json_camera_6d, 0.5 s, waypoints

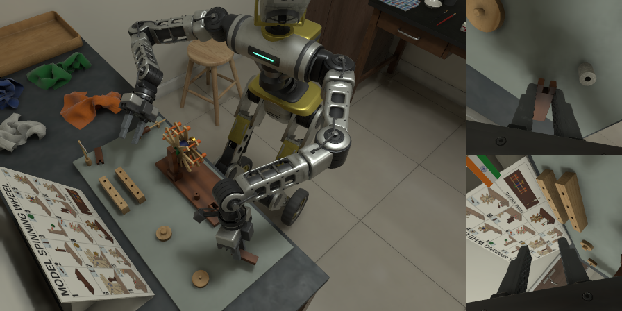R -312 -54 1070, -26 94 -23, 57 34 74, 36. L 15 251 936, 12 77 62, 40 -61 68, 21. Base. Camera 938, 2 -64 -77
{"right": {"position": [-0.312, -0.054, 1.070], "rotation": [-0.777, -0.062, 0.627, 0.574, 0.342, 0.744], "gripper": 0.036}, "left": {"position": [0.015, 0.251, 0.936], "rotation": [-0.906, -0.168, 0.389, 0.405, -0.613, 0.679], "gripper": 0.021}, "base": [0.000, 0.000, 0.000]}

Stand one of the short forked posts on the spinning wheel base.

{"right": {"position": [-0.312, -0.054, 1.070], "rotation": [-0.777, -0.062, 0.627, 0.573, 0.343, 0.744], "gripper": 0.036}, "left": {"position": [-0.016, 0.164, 0.942], "rotation": [-0.956, -0.208, -0.209, -0.113, -0.397, 0.911], "gripper": 0.000}, "base": [0.000, 0.000, 0.000]}
